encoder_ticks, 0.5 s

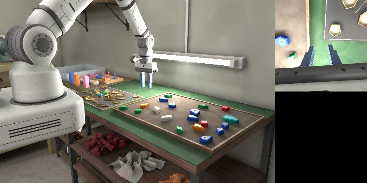R joints -20 48 94 0 38 4, 605 195 69, 0 0 -100, -27 96 0, 33. Torso joints 508. Base. Camera -53 -733 355, 53 81 -27, 83 -55 -3
1825,2589,3120,2049,2484,2089,33,508,0,0,2048

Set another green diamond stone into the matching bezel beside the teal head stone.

1929,2650,3004,2043,2536,2186,33,508,0,0,2048
